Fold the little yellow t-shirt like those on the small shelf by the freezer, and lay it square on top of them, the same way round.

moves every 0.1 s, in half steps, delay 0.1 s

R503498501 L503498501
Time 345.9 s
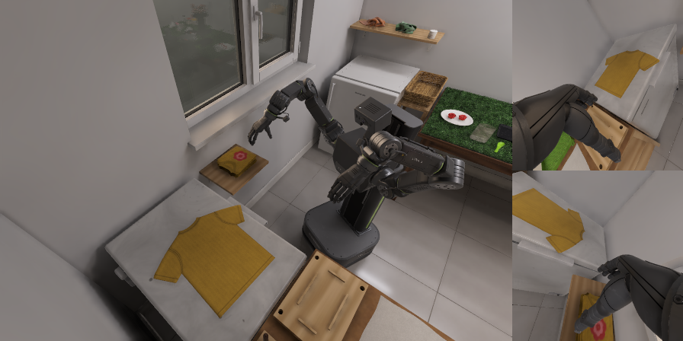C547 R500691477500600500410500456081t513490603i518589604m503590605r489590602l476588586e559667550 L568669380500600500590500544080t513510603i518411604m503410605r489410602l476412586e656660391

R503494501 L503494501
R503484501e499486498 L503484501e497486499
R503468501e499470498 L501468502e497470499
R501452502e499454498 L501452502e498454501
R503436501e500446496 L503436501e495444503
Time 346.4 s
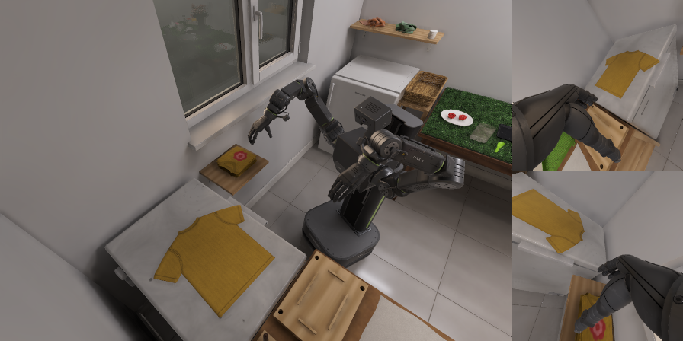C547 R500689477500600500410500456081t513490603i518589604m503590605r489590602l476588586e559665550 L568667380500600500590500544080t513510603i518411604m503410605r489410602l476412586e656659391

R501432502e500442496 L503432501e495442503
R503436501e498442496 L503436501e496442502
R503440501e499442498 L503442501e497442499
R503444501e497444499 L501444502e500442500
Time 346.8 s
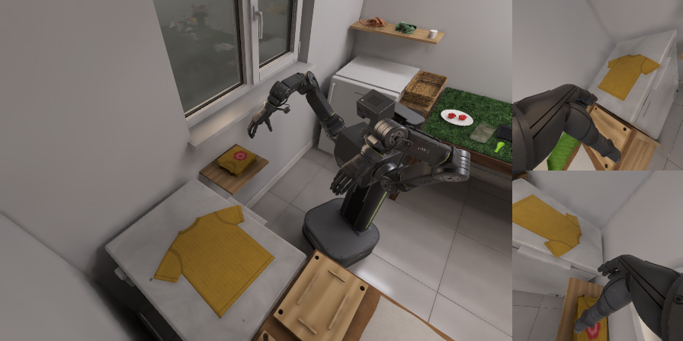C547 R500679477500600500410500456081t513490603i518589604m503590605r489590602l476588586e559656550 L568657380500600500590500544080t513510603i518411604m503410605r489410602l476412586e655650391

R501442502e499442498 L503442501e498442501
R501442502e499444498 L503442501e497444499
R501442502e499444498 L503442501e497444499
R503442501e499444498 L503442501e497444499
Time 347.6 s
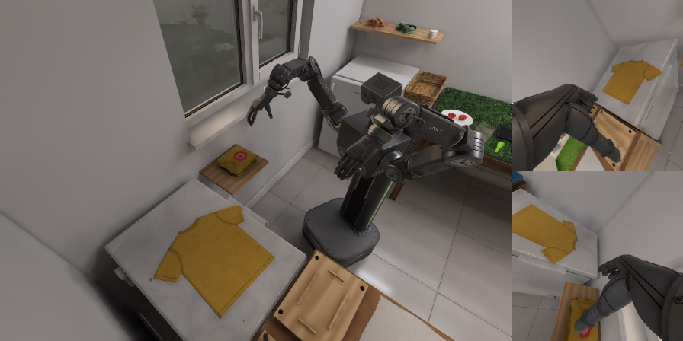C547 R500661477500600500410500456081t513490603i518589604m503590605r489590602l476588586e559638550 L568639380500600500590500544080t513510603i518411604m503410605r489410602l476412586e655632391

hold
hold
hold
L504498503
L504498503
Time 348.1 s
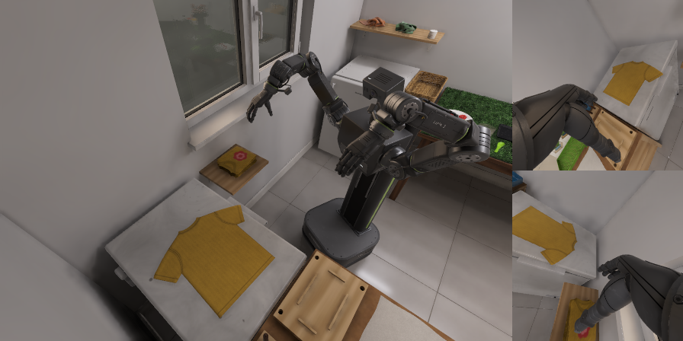C547 R500658477500600500410500456081t513490603i518589604m503590605r489590602l476588586e559634550 L568636380500600500590500544080t513510603i518411604m503410605r489410602l476412586e656628391

hold
B503498503
B510494509
B521489519
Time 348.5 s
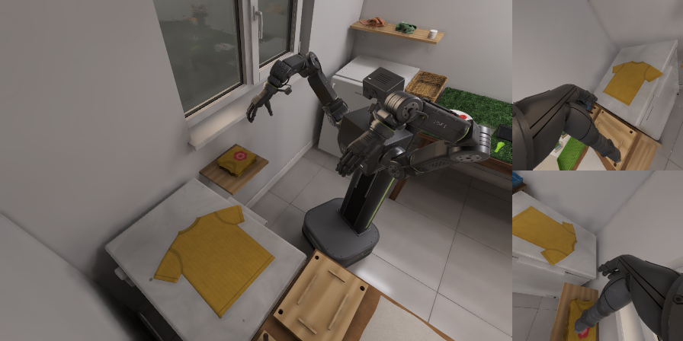C547 R500658476500600500410500456081t513490603i518589604m503590605r489590602l476588586e558634550 L569636380500600500590500545080t513510603i518411604m503410605r489410602l476412586e656628391

B531484529
B541479538
B549475544
B555473550
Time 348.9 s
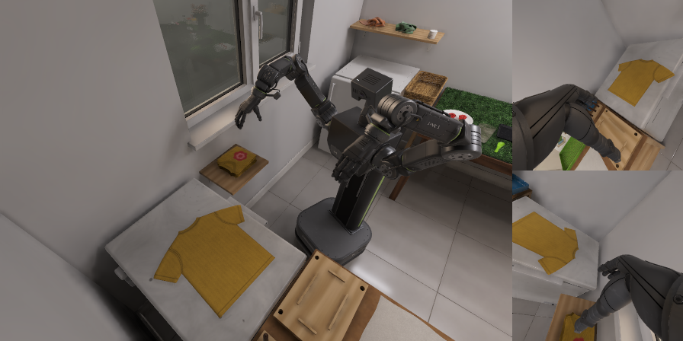C547 R486658464500600500415500448081t513490603i518589604m503590605r489590602l476588586e541634544 L563636374500600500585500552080t513510603i518411604m503410605r489410602l476412586e650628392

B558471554
B560470555
B560470555
B558472553
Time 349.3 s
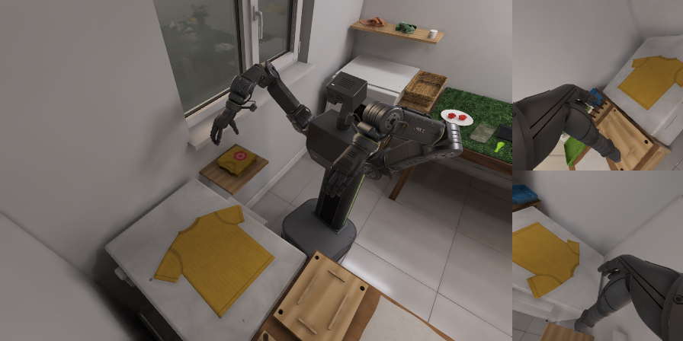C547 R464658439500600500424500435081t513490603i518589604m503590605r489590602l476588586e506634527 L553636363500600500576500565080t513510603i518411604m503410605r489410602l476412586e637628394

B554474550
B548476544
B540479537
B530484528
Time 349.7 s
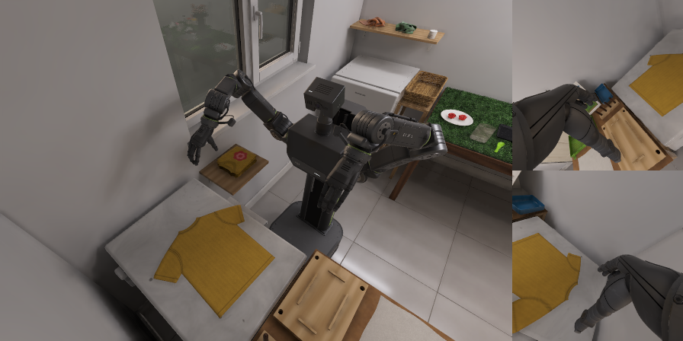C547 R447659414500600500434500425081t513490603i518589604m503590605r489590602l476588586e477634507 L547637351500600500566500575080t513510603i518411604m503410605r489410602l476412586e626628394

B520490518
B510495509
hold
hold
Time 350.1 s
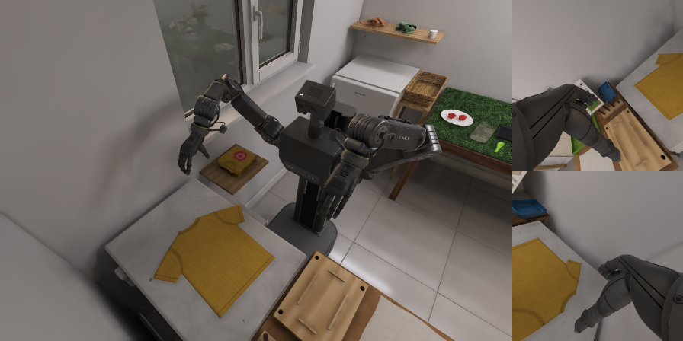C547 R443658406500600500437500422081t513490603i518589604m503590605r489590602l476588586e466634497 L545636347500600500563500578080t513510603i518411604m503410605r489410602l476412586e621628393

hold
hold
hold
hold
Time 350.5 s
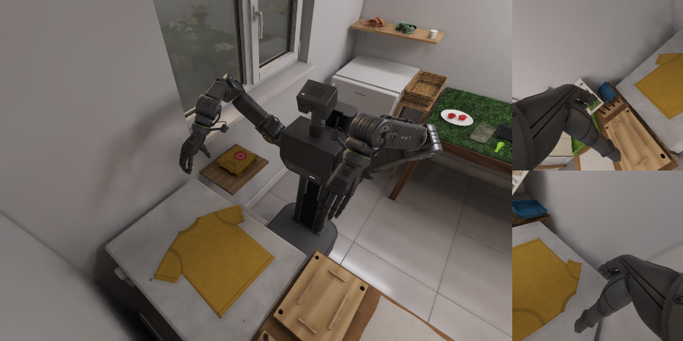C547 R443658406500600500437500422081t513490603i518589604m503590605r489590602l476588586e465634497 L546637347500600500563500578080t513510603i518411604m503410605r489410602l476412586e621628393

hold
hold
hold
L508500498501498502500
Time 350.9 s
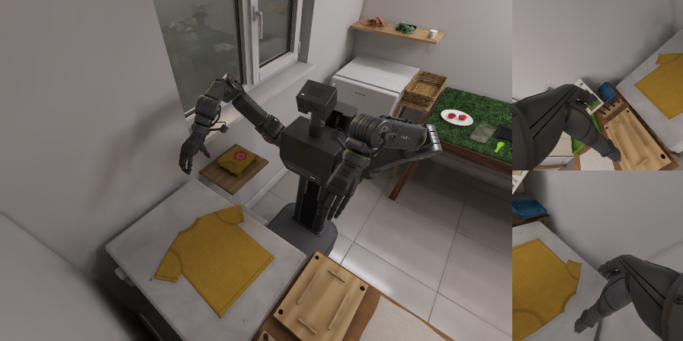C547 R444658406500600500437500422081t513490603i518589604m503590605r489590602l476588586e465634497 L546636347500600500563500578080t513510603i518411604m503410605r489410602l476412586e621628393

L523502492502496504500
L545506487503492505500e533512503
L569512481505490509500e553520506
L592522476507488512500e571530510
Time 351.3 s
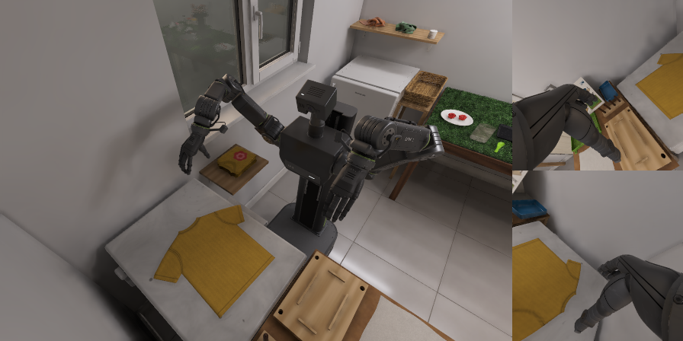C547 R443658406500600500437500422081t513490603i518589604m503590605r489590602l476588586e465634497 L549637345498600501561500579080t513510603i518411604m503410605r489410602l476412586e623629393

L609536471511486517500e586544509
L618552471516486521500e599560506
L620574475520486525500e607578504
L611596479524490528500e608596499
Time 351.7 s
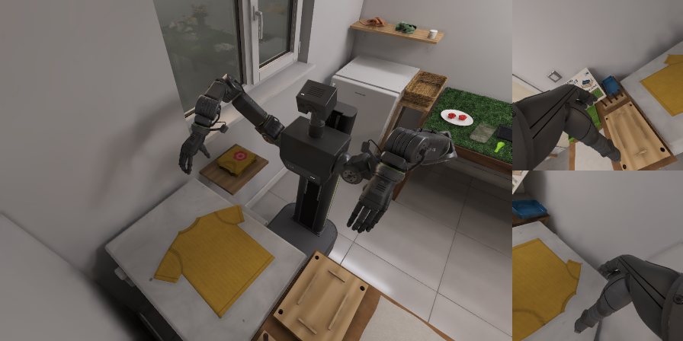C547 R443658406500600500437500422081t513490603i518589604m503590605r489590602l476588586e465634497 L566643341488599507555501584080t513510603i518411604m503410605r489410602l476412586e636635395

L594618486528496531500e604616490
L569636493531504533500e592636478
L535650497531512533500e573650463
L498656501529520530500e549660447
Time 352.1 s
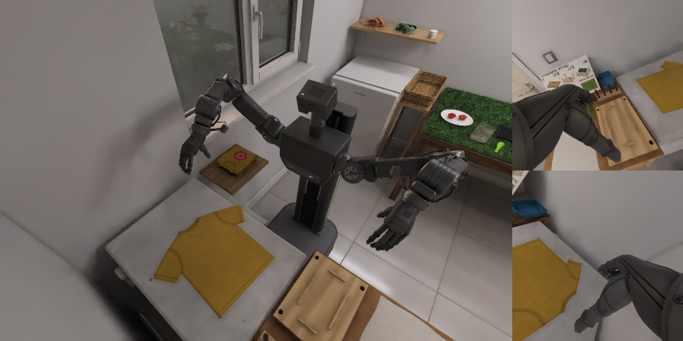C547 R444658406500600500437500422081t513490603i518589604m503590605r489590602l476588586e465634497 L580661338470593521553497585080t513510603i518411604m503410605r489410602l476412586e653652394

L459656499522526524500e516660428
L417652501514534518500e484656411
L378640508503540510500e447642397
Re499500498 L340624524492548502500e414620385
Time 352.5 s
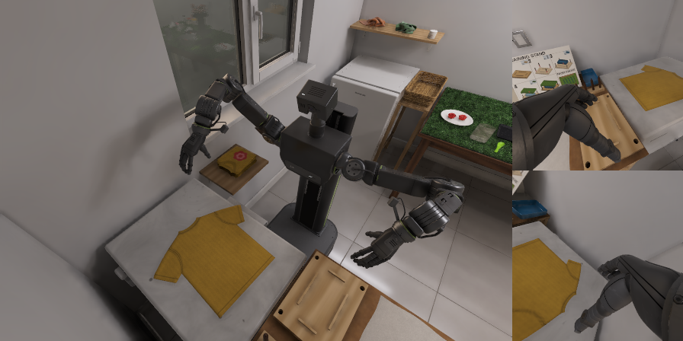C547 R444658406500600500437500422081t513490603i518589604m503590605r489590602l476588586e465634497 L574686338462585537565495576080t513510603i518411604m503410605r489410602l476412586e659678384

L311602546481554494500e383590379
Re498500496 L291578571468562487500e357546384
L284556597454566481500e337502390
Re500500500 L294542614440568477500e327460409
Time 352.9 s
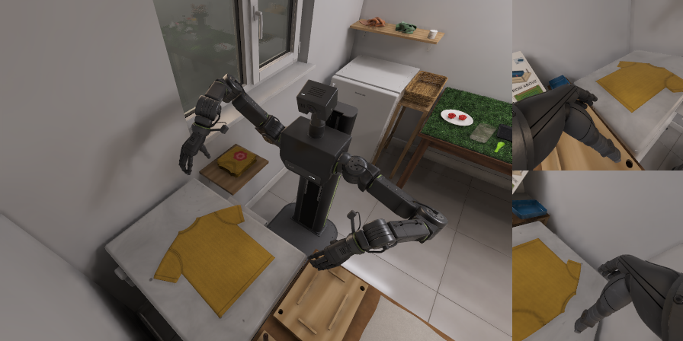C547 R444658405500600500437500422081t513490603i518589604m503590605r489590602l476588586e465634497 L545703345476589539585499553080t513510603i518411604m503410605r489410602l476412586e643694366

L315532621427568473500e323422431
L344528619416564470500e330390457
L376526602408558467500e336366485
L406524579408546467500e357352513
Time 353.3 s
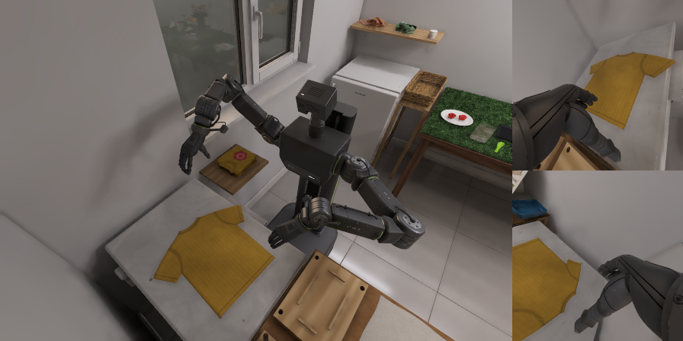C547 R443658406500600500437500422081t513490603i518589604m503590605r489590602l476588586e465634497 L517709362500600506598499519080t513510603i518411604m503410605r489410602l476412586e615686353

L435522548421526472500e379350537
L459518513445490482500e409360551
L479512486477456499500e441384554
L490508469503432514500e467416545
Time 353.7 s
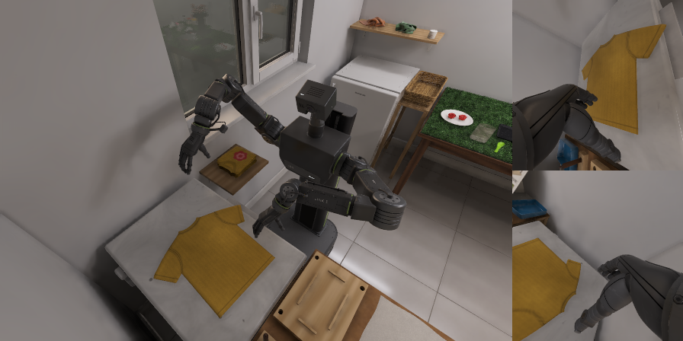C547 R443658406500600500437500422081t513490603i518589604m503590605r489590602l476588586e465634497 L506713369513593466599490510080t513510603i518411604m503410605r489410602l476412586e595663357

L496502463523422526500e487444532
L497498465532424531500e498466522
L497496470532430531500e503478514
L498496474530438527500e505486509
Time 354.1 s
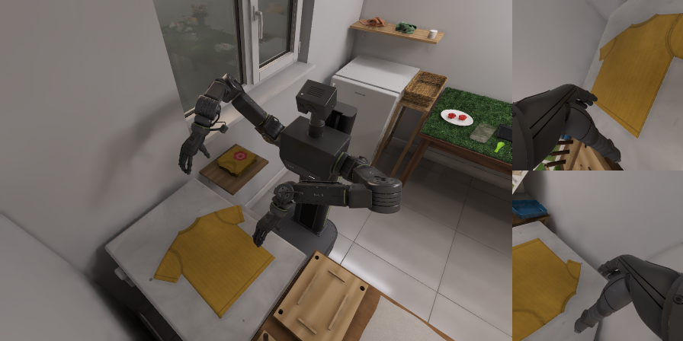C547 R443658406500600500437500422081t513490603i518589604m503590605r489590602l476588586e465634497 L505714364512598482588498548080t513510603i518411604m503410605r489410602l476412586e591651363

L498494479524448524500e503490505
L498496483519460519500e504494503
L499496489514474513500e503496501
L501498493507484510500
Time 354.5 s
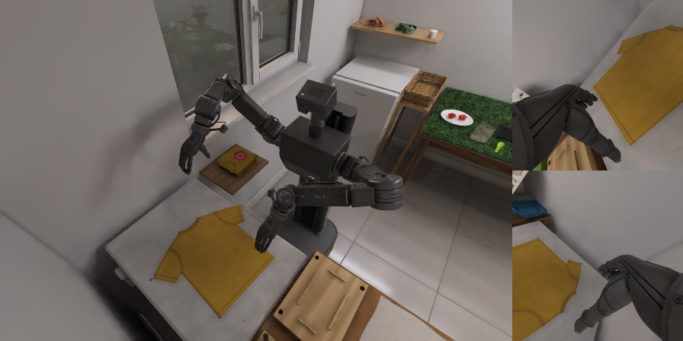C547 R443658406500600500437500422081t513490603i518589604m503590605r489590602l476588586e465634497 L504713361503600498572500570080t513510603i518411604m503410605r489410602l476412586e592649364

hold
hold
L501498502500500500500
hold
hold
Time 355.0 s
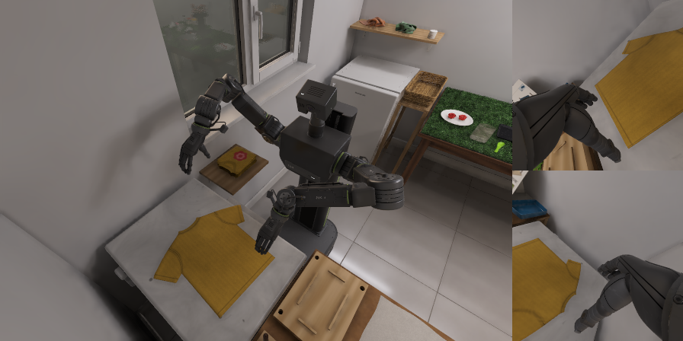C547 R443658406500600500437500422081t513490603i518589604m503590605r489590602l476588586e465634497 L504713360500600500568500573080t513510603i518411604m503410605r489410602l476412586e592649364

R508520502t500502501i500498501m500497500r500497500l500498501e489512501 L501504502t500498501i500502501m500503500r500503500l500502501
R514540506t500508501i500492501m500492500r500492500l500494503e480522509 L500512500t500492501i500508501m500508500r500508500l500506503
R521562509500502500500t500511501i500488501m500488500r500488500l500492504e470530516 L500520500t500489501i500512501m500512500r500512500l500508504
R523576513t500512500i500488500m500488500r500488500e464536517 L500526500t500488500i500512500m500512500r500512500
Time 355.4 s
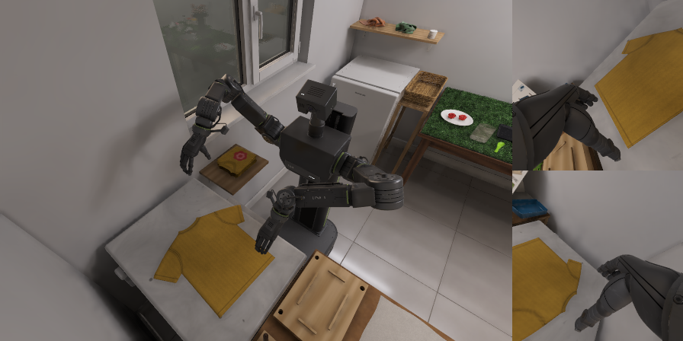C547 R444661406500600500437500422081t513492604i518586605m503586605r490586602l476585587e464635498 L504714360500600500568500573080t513507604i518414605m503414605r490414602l476415587e592649364

R527588513t500512500i500489500m500488500r500488500l501494503e465536519 L500530500t500488500i500511500m500512500r500512500l501506503
R530600514500502500500t500503500i500499500m500499500r500494500l501493502e463542515 L500534500t500497500i500501500m500501500r500506500l501507502
R534610513t500514500i500493500m500495500r500495500l500492502e464544513 L499536498t500486500i500508500m500505500r500506500l500508502
R535616515500502500500t500504500i500496500m500496500r500497500e464544510 L499538498t500496500i500504500m500504500r500503500
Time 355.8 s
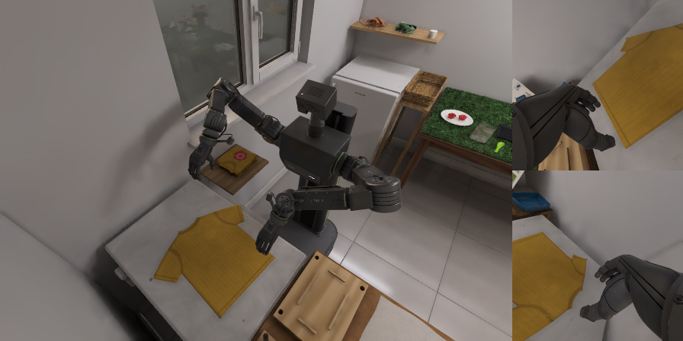C547 R448674408500600500436500423054t513506604i518572606m503573605r490572602l477577591e459641501 L503718360500600500568500573054t513494605i518428606m503427605r490428602l477423591e591651363

R538622516500502500500t500510500m500496500e462550505 L497540499t500490500m500504500
R539626518500504500500t500498500e465548498 L497540499t500502500
R541628517m500499500e469544494 L497542499m500501500
R541628517499504498500 L496544497
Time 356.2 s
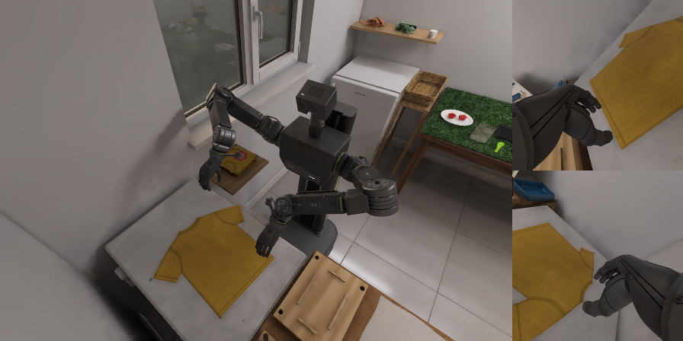C547 R453693410499600500435500424043t513514605i518569606m503570605r490569602l476571592e453648503 L502725360500600500568500573043t513486605i518432606m503430605r490431602l476429592e588653362

R541628517e469548480 L498542496e485532485
R539624518e470550473 L499542498e490542481
R538618516500502500500 L499538498e492540481
R535612515500502500500 L499538498
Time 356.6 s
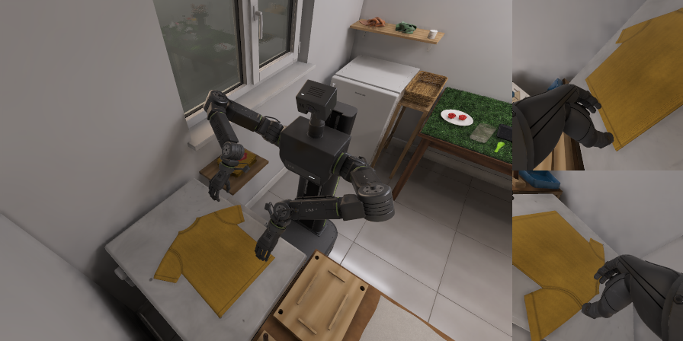C547 R459714412500600500433500425046t513510605i518569606m503569605r490569602l476571592e449655500 L502731359500600500568500573046t513490605i518432606m503431605r490431602l476429592e586658360

R533604514 L499534498
R530594514500502500500 L500532500
R527582513 L498526501
R524570510500502500500 L498522501
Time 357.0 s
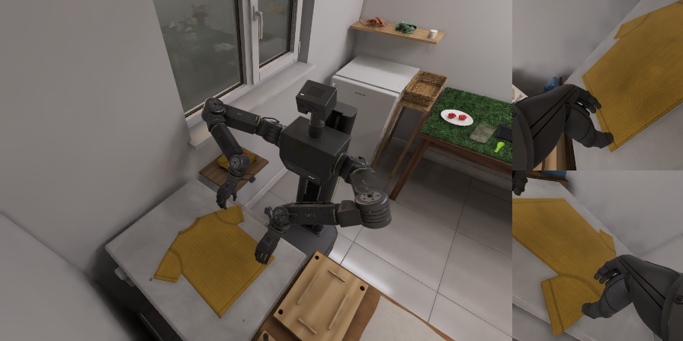C547 R464731414500600500433500426046t513510605i518569606m503569605r490569602l476571592e445661495 L501737359500600500568500573046t513490605i518432606m503431605r490431602l476429592e585663358

R515548508 L500514500
hold
hold
hold
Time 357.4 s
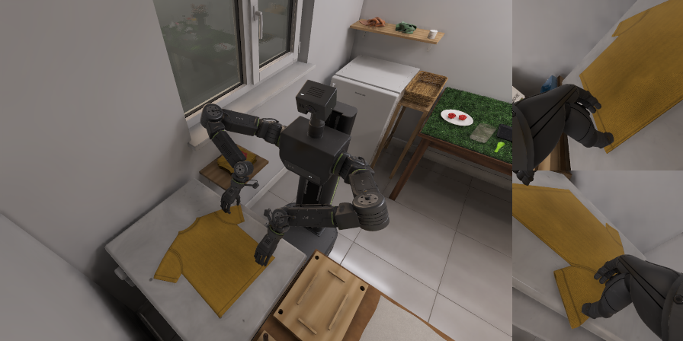C547 R467740415500600500432500427046t513510605i518569606m503569605r490569602l476571592e444665490 L501740359500600500568500573046t513490605i518432606m503431605r490431602l476429592e584664357

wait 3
R503498501
hold
L504498503
hold
hold
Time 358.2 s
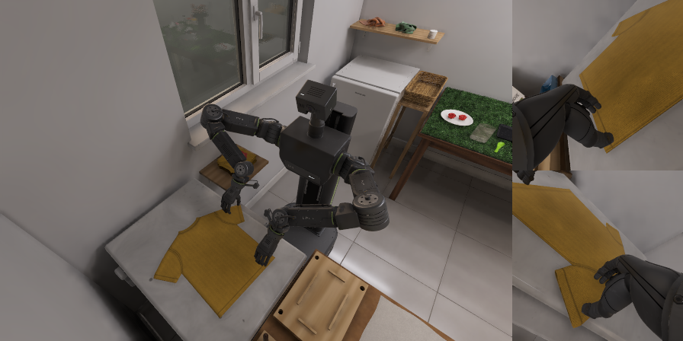C547 R467740415500600500432500427046t513510605i518569606m503569605r490569602l476571592e444665490 L501740359500600500568500573046t513490605i518432606m503431605r490431602l476429592e584664357

hold
R503502501 L501502502
R503506501 L502508499
R504512500 L502514499
R504516500 L502518499
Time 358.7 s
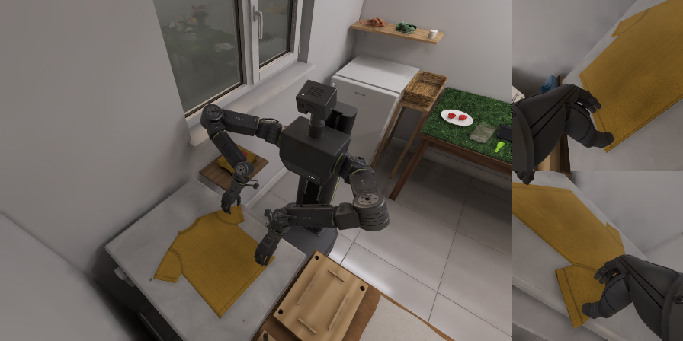C547 R467741415500600500432500427046t513510605i518569606m503569605r490569602l476571592e444666490 L501741359500600500568500573046t513490605i518432606m503431605r490431602l476429592e584665357

R504520498 L502520499
R504522498 L504520500
R506522499e500506482 L504522500
R506520499 L504522500
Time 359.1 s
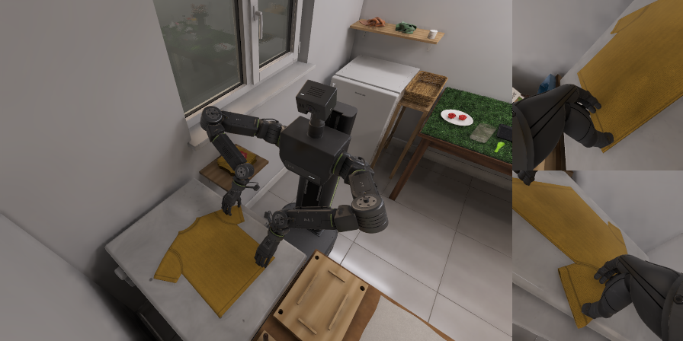C547 R467744415500600500432500427046t513510605i518569606m503569605r490569602l476571592e443667488 L501744358500600500568500573046t513490605i518432606m503431605r490431602l476429592e583667357

R506518499 L502518499
R504516498 L502514499
hold
hold
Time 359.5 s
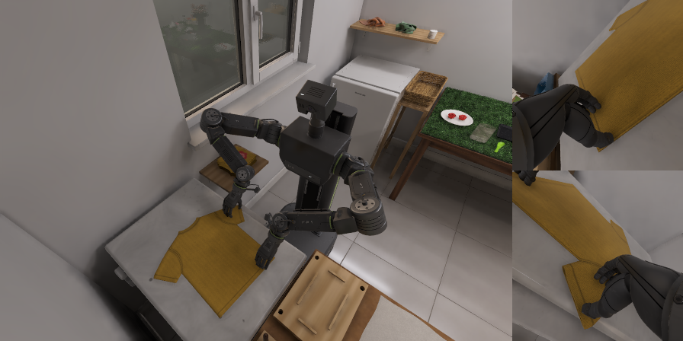C547 R468747415500600500432500427046t513510605i518569606m503569605r490569602l476571592e443668486 L501747358500600500568500573046t513490605i518432606m503431605r490431602l476429592e583669356

L503502501
hold
hold
Rt500504500i500498500m500499500r500495500l500496500 L500502500t500497500i500502500m500501500r500505500l500504500
R499502498t501513498i500493499m500496499r500494500l500493500 L499502498t501487498i500507499m500503499r500506500l500506500
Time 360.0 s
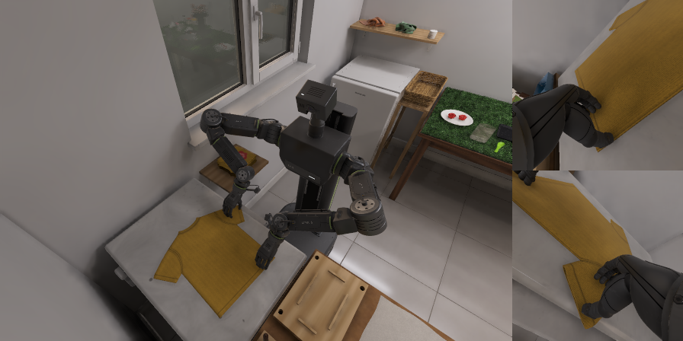C547 R468747414500600500432500427046t512510605i518568606m503569605r490569602l476571592e443668486 L502747358500600500568500573046t513490605i518432606m504431605r490431602l476429592e583669356

R498502496t502524495i500487498m500493499 L498502496t502476495i500512498m500507499
R498502496t503531490i500483496m500490498r500496500l500495500e496512500 L498502496t502470491i500517497m500510499r500504500l500505500
R498500496t502524492i500485497m500490499r500494500l500495500 L498500496t502476492i500515497m500510499r500506500l500506500
R498500496t501510497m500492499r500493500l500493500 L498500496t501489496m500508499r500507500l500507500
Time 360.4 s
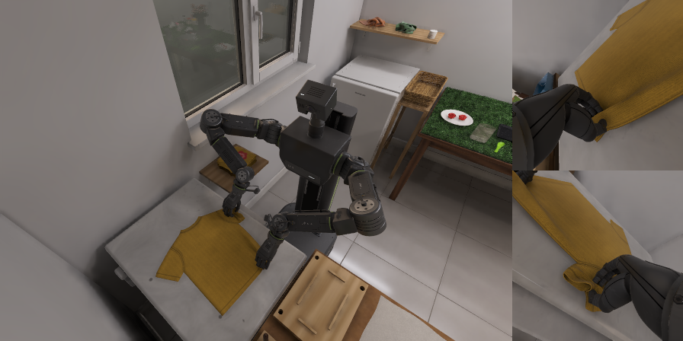C547 R468748414500600500432500427008t515536599i518554603m503560604r490562602l476563592e443669485 L501748357500600500568500573008t514464599i518445603m504439604r490438602l476436592e583669356

R496500497t499498502i500497500m500496500r500492500l500493500 L498500496t499502502i500504500m500505500r500508500l500507500
R496500497t499495503i500498500l501494500 L498500496t499504503r500506500l501506500
R496500497t499493504i500500501m500500501r500498500l501498500 L498500496t499507504i500501501m500500501r500502500l501502500
R498500496t499489504i500503501r500501500l500501500 L498500496t499510504i500498501r500499500l500499500
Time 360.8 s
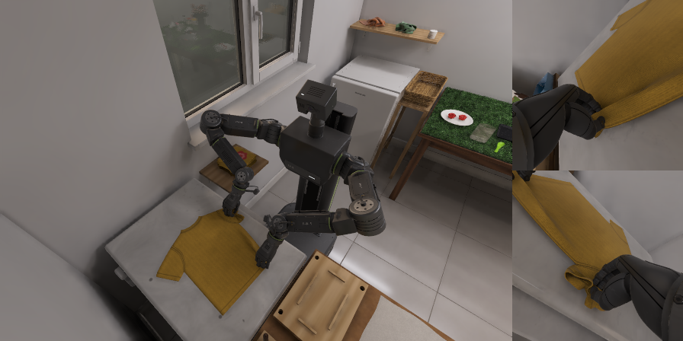C547 R467748413500600500432500427004t514536600i518551603m503555603r490554602l477555592e443670485 L500748357500600500568500573004t514464600i518449604m504446604r490446602l477444592e582669356

R498500496t499488504i500505502m500502502r500503500l500503500 L497500495t499512503i500495501m500498501r500497500l500497500
R498500496t499492503i500503502m500500502r500500499l500500499 L495500496t499508502i500497501m500500501r500499500l500500499
R497500495t500499501i500502501m500501501r500496500l500496500 L495502496m500501501r500501500
R495502496t501508498i500496499m500499499r500495500 L495502496t500497499m500499500r500505500l500504500
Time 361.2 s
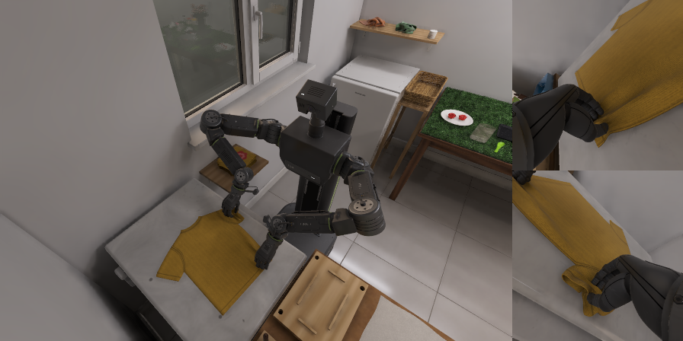C547 R466747413500600500432500427014t513527604i518554605m503555605r490555602l477556592e443670485 L500748356500600500568500573015t513474604i518446605m504445605r490444602l477443592e582669356

Rt502518493i499491497m500496498r500496500l500496500 Lt501485496i500506499m500501500l500504500
R495502496t503524490i499488496m500493498 L497502495t503475490i499511496m500504498
R498502496t502520490i499489496m500494498 L498502496t503475488i499512495m500506498
R498500496t502518491i500489496m500495499r500498500l500499500e497512499 L498502496t502482491i499511496m500506498r500502500l500502500
